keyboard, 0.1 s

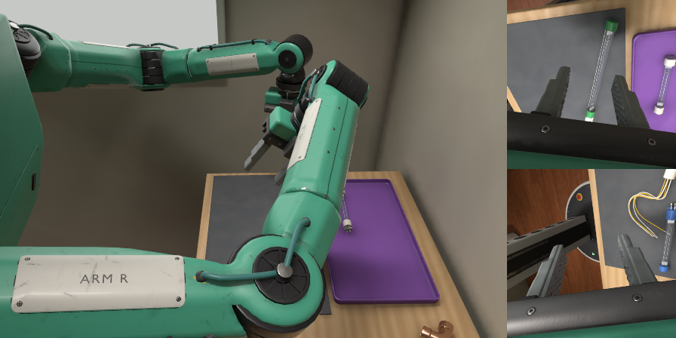R 19 477 670, -54 83 12, 84 54 5, 56. L 79 560 915, -2 100 -6, 96 0 -29, 46. Camera 695, 0 58 82, 100 1 0

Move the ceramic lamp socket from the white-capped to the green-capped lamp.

esc
